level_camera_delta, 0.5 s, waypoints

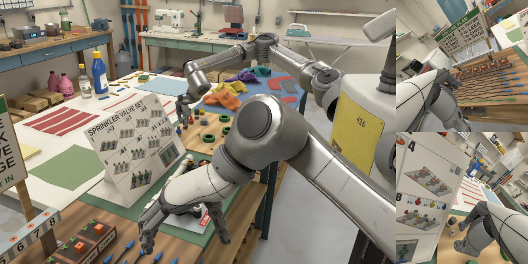R -61 597 1257, 1 100 0, -53 1 85, 13, tips 15 30 134, 17 71 136, 7 47 80, -11 44 71. L -14 388 383, 0 100 0, 100 0 4, 104, tips 9 10 133, 25 -112 135, 7 -113 135, -11 -113 131. Base. Camera 1567, 0 46 89, 100 -1 0

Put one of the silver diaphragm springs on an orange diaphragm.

R480557548500509500500t500500500i500500500m500500499r500500499 L500500500
